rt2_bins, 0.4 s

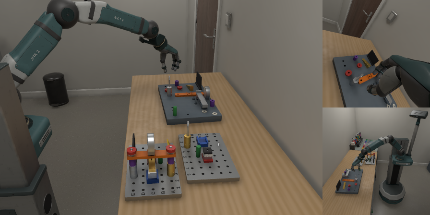R 472 -577 190, 4 -1 -100, 53 -85 3, 33, tips 15 23 124, 21 71 125, 4 71 125. Base. Camera -701 -476 596, 89 -4 -46, -6 -100 -2

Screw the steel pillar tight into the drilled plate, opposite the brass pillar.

0 150 129 108 125 132 140 166 128 128 128 128 128 128 128 128 128 128 128 128
